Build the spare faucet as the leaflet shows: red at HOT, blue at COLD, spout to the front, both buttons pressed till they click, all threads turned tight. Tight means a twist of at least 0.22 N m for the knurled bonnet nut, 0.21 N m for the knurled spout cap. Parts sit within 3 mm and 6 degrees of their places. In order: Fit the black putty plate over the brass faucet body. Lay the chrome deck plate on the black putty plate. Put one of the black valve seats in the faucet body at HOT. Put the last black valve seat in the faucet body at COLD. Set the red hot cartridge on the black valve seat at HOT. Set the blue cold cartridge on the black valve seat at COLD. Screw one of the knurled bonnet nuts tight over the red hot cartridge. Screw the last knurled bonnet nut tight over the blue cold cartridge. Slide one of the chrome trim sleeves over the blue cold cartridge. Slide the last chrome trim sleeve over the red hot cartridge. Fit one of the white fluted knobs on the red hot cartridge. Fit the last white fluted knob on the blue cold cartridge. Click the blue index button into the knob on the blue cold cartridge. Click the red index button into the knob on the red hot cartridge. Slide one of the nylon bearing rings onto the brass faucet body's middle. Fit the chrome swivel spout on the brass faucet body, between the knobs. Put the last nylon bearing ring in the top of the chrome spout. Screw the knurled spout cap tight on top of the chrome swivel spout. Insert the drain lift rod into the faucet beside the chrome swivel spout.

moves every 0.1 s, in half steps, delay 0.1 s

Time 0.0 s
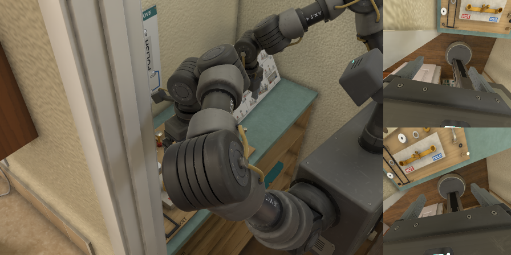C543 R539693480500600500573500568110e604598479 L500663399500600500573500568110e507599335

hold
L507496500500502500500
L526480500504508502500
L562454496510518505500
L600432486514530510500
L627426469514536515500
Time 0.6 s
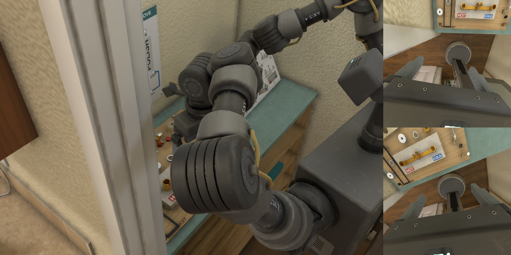C543 R539694480500600500573500568110e604598479 L507658399498600504579499562110e510598332

L634434453512538519500e577498430
L618454447507534519500e568506436
L587474454503526517500e553508450
L548490472499516510500e533504470
L519496488e513502487
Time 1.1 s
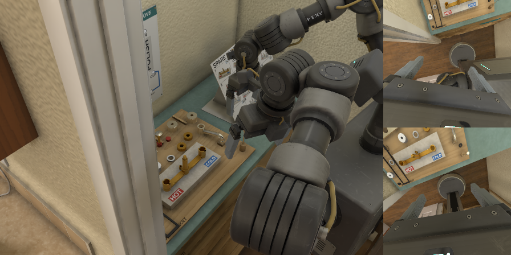C543 R540693480500600500573500568110e604598479 L535646389484598514592509539110e527598316

hold
hold
L501500502500500500500
hold
B500500506
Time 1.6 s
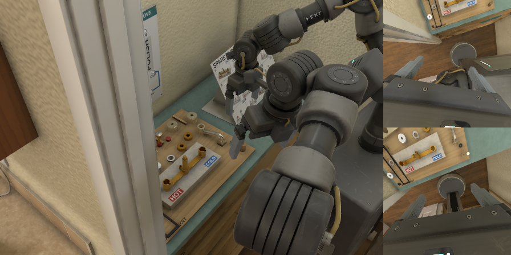C543 R539693480500600500573500568110e604598479 L535645388484598514592510537110e529598315

L500500500 B500500520
L499500498 B500500538
R498500497 B500500554
B500500564
L500500496 B500500570
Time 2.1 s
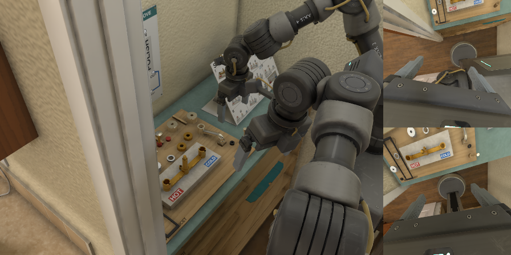C543 R530693471500600500565500576110e596598478 L537645379483598512588510547110e537598307

L501500497500498500500 B500500571
B500500563
R501500502 B500500552
L501500504 B500500535
R500500502 B500500519
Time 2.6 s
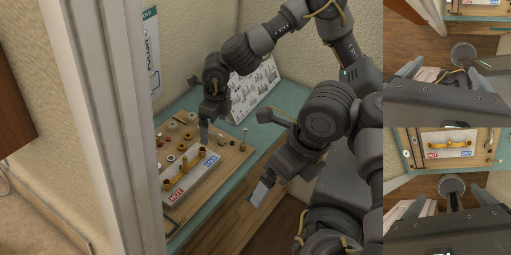C543 R515693450500600500547500588110e577598471 L542646362480598508575510566110e558598292

R501500504 B505500513
L499498504500502500500 B516500522
B530501541
L490502502 B539502556
R488504498 B544502563
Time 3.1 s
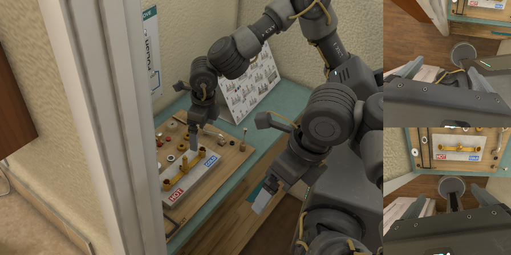C543 R504693444499600500538500593110e565598470 L539645359479598506568510572110e562598290

B544502561
B537502552
B526501538
R510496502 B513500518
hold
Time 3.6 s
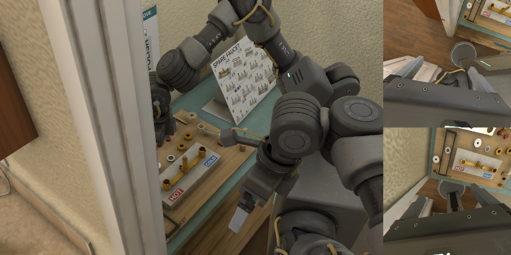C543 R477694429500600500520500598110e533598466 L527646352480598502554509584110e565598289

R508498504 L506498502
hold
hold
hold
hold
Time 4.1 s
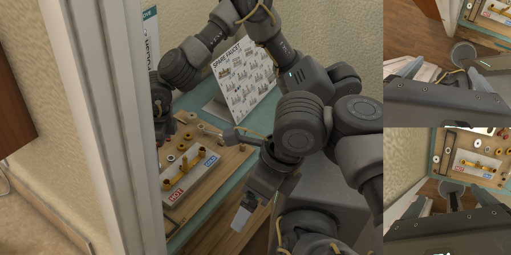C543 R478693430500600500520500598110e532598466 L528645352479598502554510584110e565598289

hold
hold
R496512500500502500494
R488530495500506500482
R482560495500510500500
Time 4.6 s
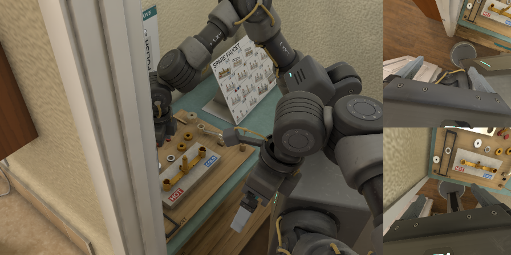C543 R478695430500600500521500598110e531598466 L528645352479598502554510584110e565598289

R484584495500514500475
R486604495500518500500e434556499
R488610495500520500488e430566504
R490610497500522502500e425578512
R492612498502524502500e427586516
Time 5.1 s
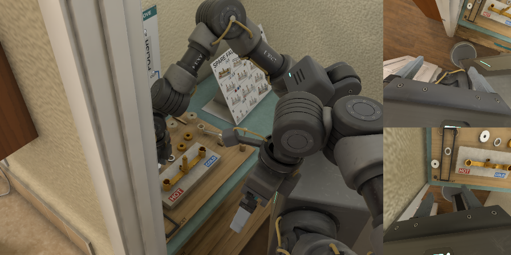C543 R474718428500600500535500594067e517610466 L528646352479598502554510584110e565598289

R494612500502526502500e429594518
R496612500500526500500e435598513
R496610500500524502500e441604513
R496608500500522502500e452600508
R498598500500518502500e460596508
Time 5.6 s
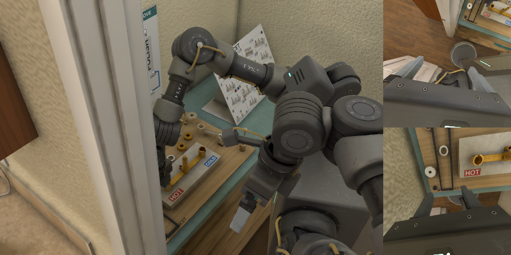C543 R473746428500600501554499584067e500633469 L528646352479598502554510584110e565598289

R498584500500514502500e470584506
R502566500500508500500e478566501
R502550500500506500500
R500526500
R500510498
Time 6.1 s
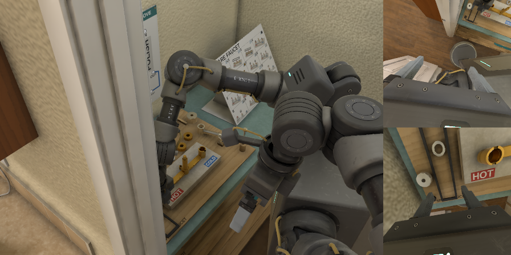C543 R472764428500600501562499578067e493652470 L528645352479598502554510584110e565598289

hold
hold
hold
R498512500500502500500
R496524498498502500500
R498538496
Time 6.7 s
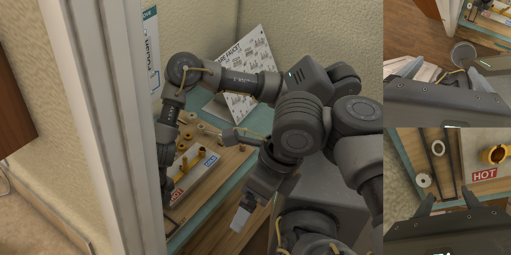C543 R472764428499600501562500578067e493654470 L528645352479598502554510584110e565598289

R500544498e492544506
R500546500e491552510
R500542502e493546510
R500532500
R500524500
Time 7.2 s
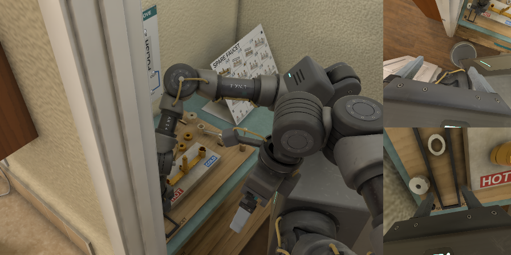C543 R472775428500600500563500578067e491664471 L528645352479598502554510584110e565598289

R500512498
R500506500500502500500
hold
hold
hold
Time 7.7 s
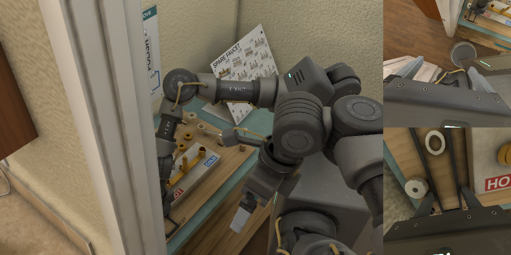C543 R472778427500600500563500577067e491667470 L528646352479598502554510584110e565598289

R500498500500500500484
hold
hold
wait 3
R502480502
R502456504
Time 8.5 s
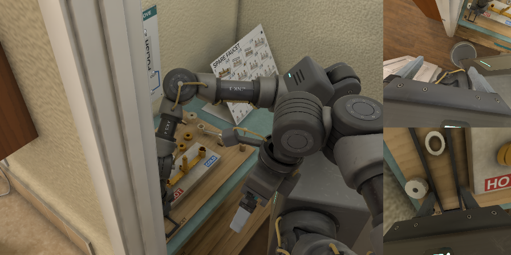C543 R472778428500600500563500577059e491667470 L528646352479598502554510584110e565598289

R503428514
R507414528
R512408549500504500500
R517412563500514500500
R517428565500538500500
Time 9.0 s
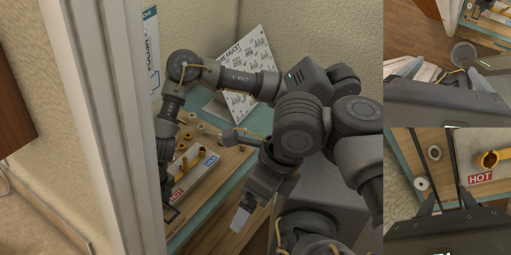C543 R473761433499600500564500577059e493653478 L528646352479598502554510584110e565598289

R515448559500562498500
R513464551500576498500
R510472545500578498500
R510478543500578500500
R512480545502580500500e516490543
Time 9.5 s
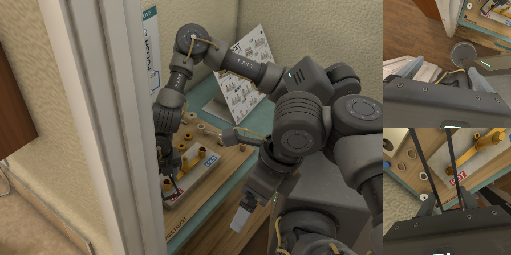C543 R477748447500600500593500537059e499645494 L528646352479598502554510584110e565598289

R514482545502580500500e518490541
R512484545500578500500e520492543
R512488549500578500500
R511490553500576500500
R512502549500564498500
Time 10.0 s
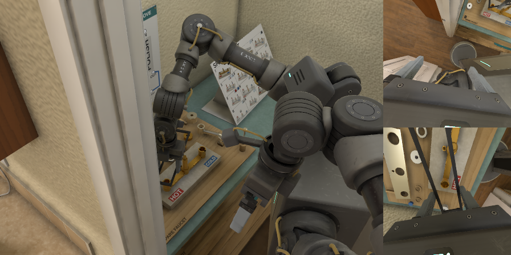C543 R479744458500600500595500470059e504644506 L528645352479598502554510584110e565598289

R510512539500548498500
R507512522500528500500
hold
R500500498502500500500
hold
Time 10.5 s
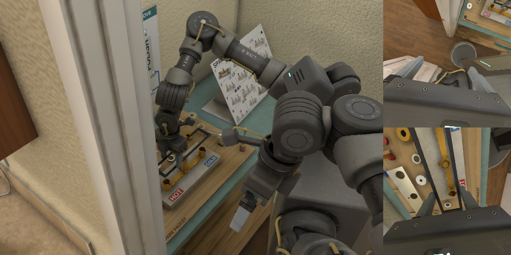C543 R481745466500600500578500438059e507646513 L528645353479598502554510584110e565598289

R500500500
R502500500498500502500
R502500498494502504500
R502508496494502504500
R502524498
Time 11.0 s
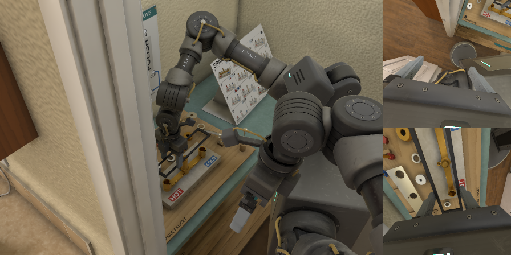C543 R482745466499600499578500438059e507646514 L528646352479598502554510584110e565598289

R502542498
R500550498
R498550498
R498542500
R500530502
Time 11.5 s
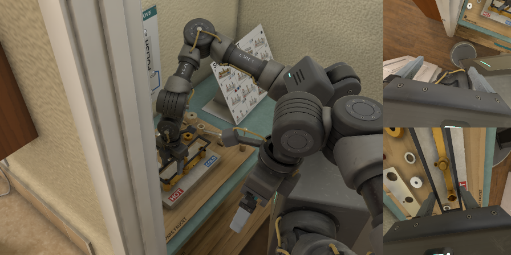C543 R482755465499600498578500437059e505654514 L528646352479598502554510584110e565598289

R502514502
hold
hold
R500500500
R500504500
R500508500
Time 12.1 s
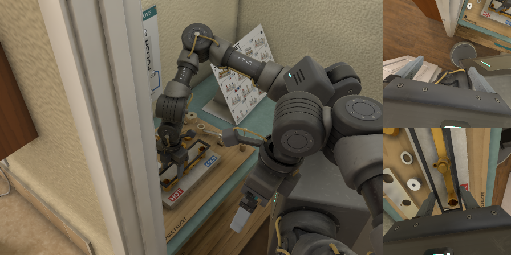C543 R482759465498600498578500437059e504657514 L528646352479598502554510584110e565598289

R500510500e496502494
R500508500
R500506498
R500508500
R500510500
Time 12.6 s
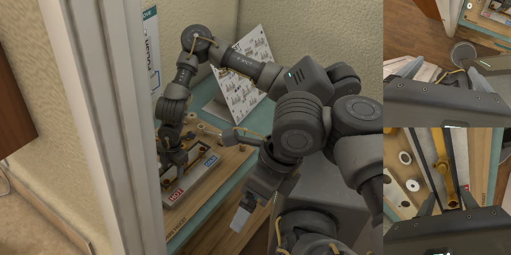C543 R482761465498600498578500437059e503657514 L528646352479598502554510584110e565598289

R500512500
R500512500
R500512500
R502510500
R502512500
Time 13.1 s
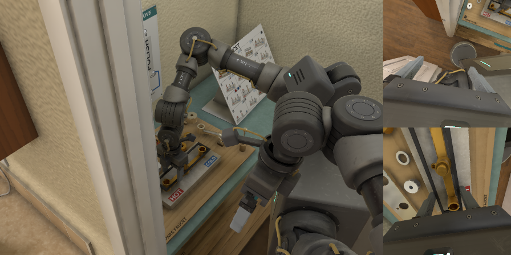C543 R482764465498600498578500437059e503660513 L528646352479598502554510584110e565598289

R500512500
R500512500
R500512500
R500512500
R500512500
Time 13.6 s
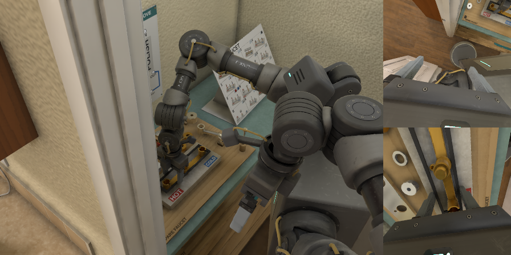C543 R482767465498600498578500437059e502662513 L528645352479598502554510584110e565598289

R500512500
R500512500
R500512500
R500510500
R500508500
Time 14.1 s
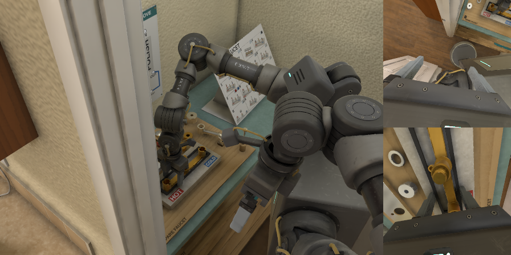C543 R482770465498600498578500437059e502665513 L528645352479598502554510584110e565598289

hold
hold
hold
R500502500500500500514
hold
hold
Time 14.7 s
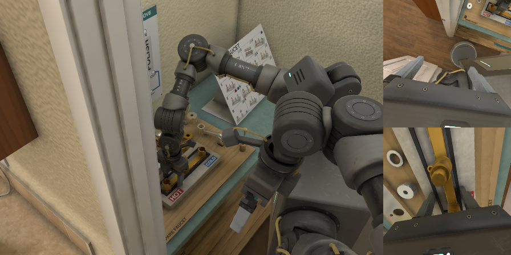C543 R482771465498600498578500437059e502665513 L528646352479598502554510584110e565598289

hold
hold
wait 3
R500478500
R494454502502500502503
R476428505504498504500
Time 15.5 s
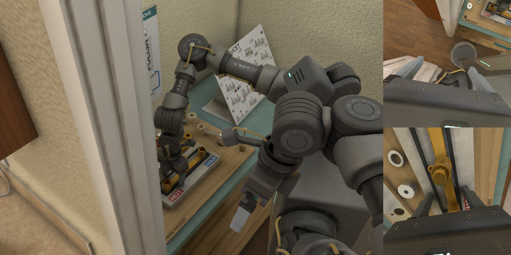C543 R482768465498600498578500437073e502665513 L528646352479598502554510584110e565598289

R457420510506496506506
R427434516508496508500e503446480
R403462523509496510500e492470468
R386494528509496510500e482498461
R384516530509496512500e476518459
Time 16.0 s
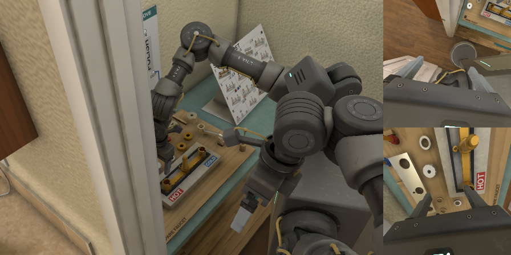C543 R466754469492600504580509440079e503653510 L528645352479598502554510584110e565598289

R386536528509496512500
R395546525509496512500
R409552521509496510500
R427552518508496508500e480564467
R449548513506498506500e485560475
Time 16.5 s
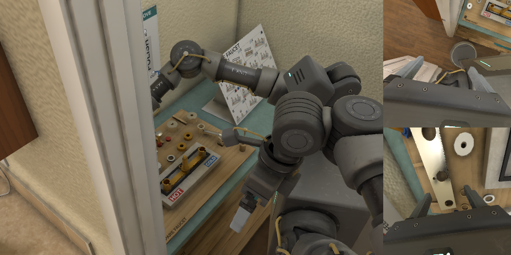C543 R440763475483598511580520444079e496661498 L528646352479598502554510584110e565598289

R467542510
R484524505
R496510502
hold
hold
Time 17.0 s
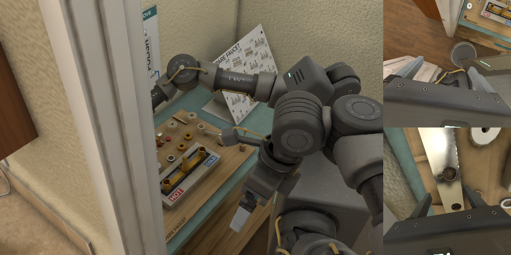C543 R434770477481597512580523445079e494671494 L528645352479598502554510584110e565598289

hold
R504508498498500498500
R508516498496502494500
R506522500
R502524502
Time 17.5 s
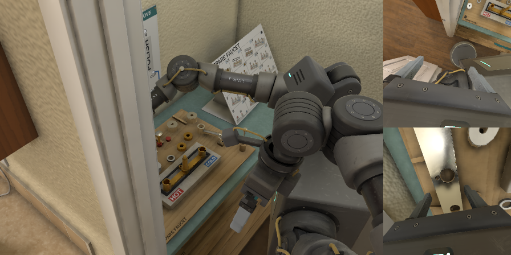C543 R435772477483598511580520444079e494672494 L528645352479598502554510584110e565598289

R498522502
R498518502
hold
hold
hold
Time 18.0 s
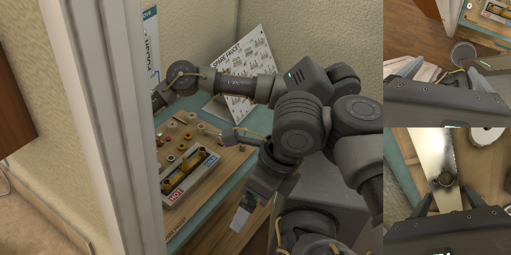C543 R434776477484598511580520444079e493676493 L528645352479598502554510584110e565598289

R500500500500500500472
hold
hold
hold
hold
hold
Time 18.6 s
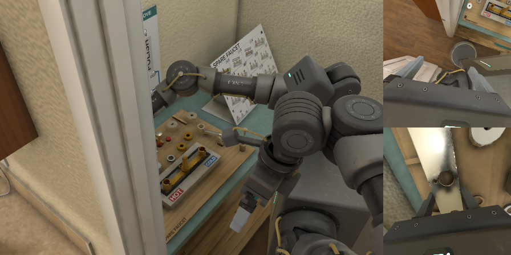C543 R434776477484598511580520444060e493676493 L528645352479598502554510584110e565598289

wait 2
R500482500
R504462500
R514436499498500498500
R530422496496502496500
R548416492496502494500
R567420491494502492500
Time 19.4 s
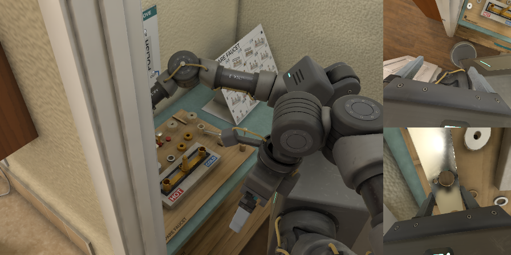C543 R437766477485598510580518443060e495667497 L528646352479598502554510584110e565598289

R583426488495504490500
R593436489493504490500
R601446487493504488500
R605456487493504488500
R605464485495502490500
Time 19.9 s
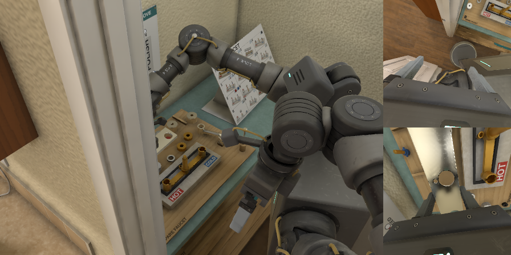C543 R457749474491600505579510440060e502653509 L528646352479598502554510584110e565598289

R603474487494502492500e530474538
R595484489496502492500
R581496490496502492500
R559508491
R540516494498500496500
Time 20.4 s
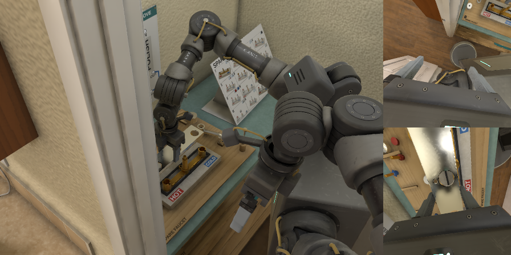C543 R480743471498600501579502438060e509648519 L528645352479598502554510584110e565598289

R520514497
hold
R502500500
hold
hold
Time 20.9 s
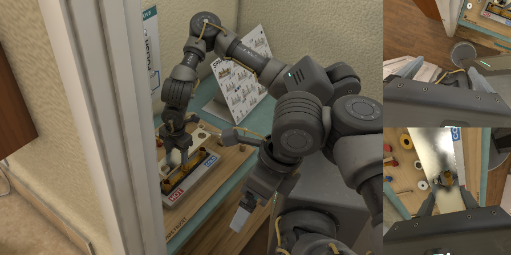C543 R486746470499600500579500438060e509650520 L528645352479598502554510584110e565598289

R500500500
R500506500500502498500
R500518500
R500530500
R500540500
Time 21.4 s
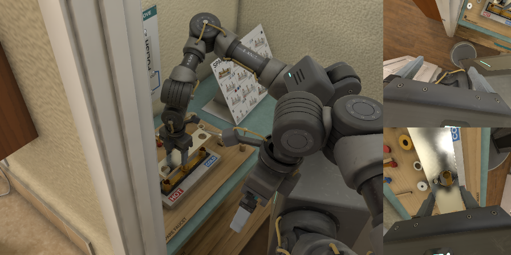C543 R486747470500600500578500437060e509651520 L528645352479598502554510584110e565598289

R500544500
R500540498
R500530500
R502518500
hold
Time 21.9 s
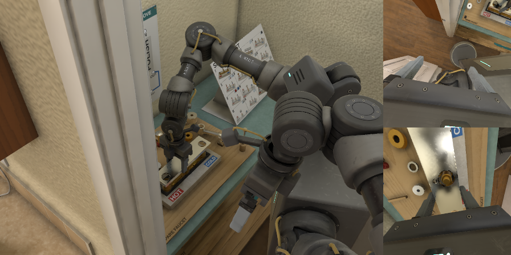C543 R486757470500600500578500437060e507659519 L528645352479598502554510584110e565598289

hold
hold
R500500500
R500506500
R500510500
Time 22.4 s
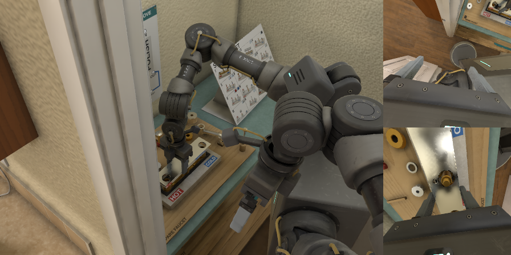C543 R486758470500600500578500437060e506660520 L528645352479598502554510584110e565598289

R500508500
R500506500
R500506500
R500506500
R500508500
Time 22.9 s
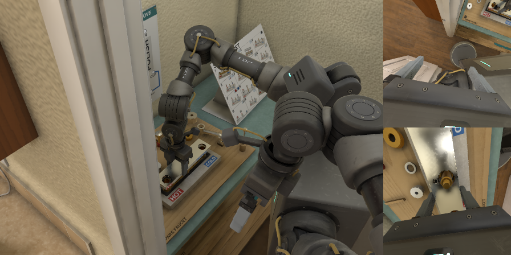C543 R486761470500600500578500437060e506661519 L528645352479598502554510584110e565598289

R500510500
R500512500
R500510500
R502510500
R502510500
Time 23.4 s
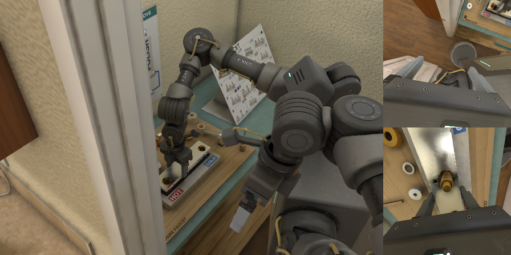C543 R486763470500600500578500437060e505663519 L528645352479598502554510584110e565598289

R500512500
R500512500e496500494
R500512500e496502494
R500510500
R500510500
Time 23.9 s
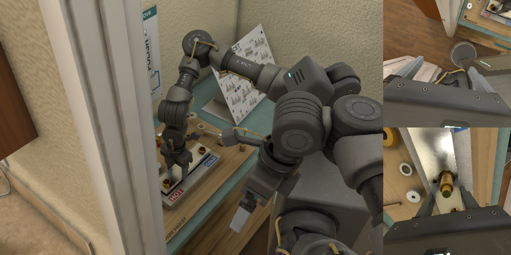C543 R486767470500600500578500437060e505665518 L528646352479598502554510584110e565598289

R500510500
R500508500
R500504500
hold
hold
R500502500500500502513
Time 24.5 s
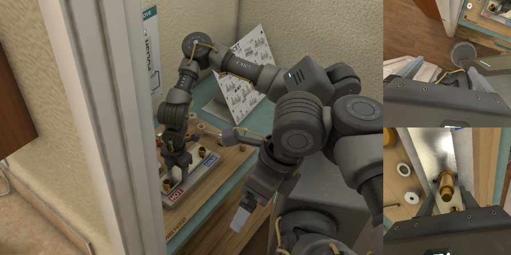C543 R486769470500600500578500437060e505667518 L528645352479598502554510584110e565598289

hold
hold
hold
hold
hold
R500480498500506500500
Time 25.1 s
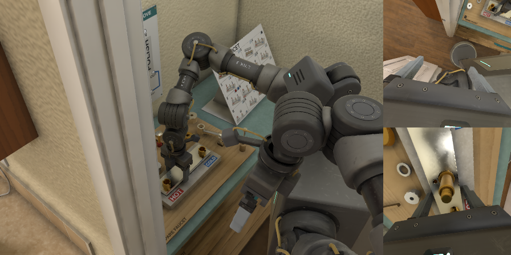C543 R486769470499600500578500437073e505667519 L528646352479598502554510584110e565598289

R498464494498516500495
R495460482496540502500
R494472470496562502491
R490482463494574502500
R490490463494576502497
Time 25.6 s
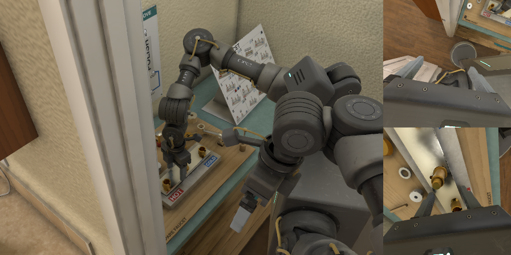C543 R485762467498600498560499420064e505664518 L528645352479598502554510584110e565598289

R492494466492576502500e491504484
R494496468492578500497
R493496472492576500500
R493498472492576500500
R493498472490576499500
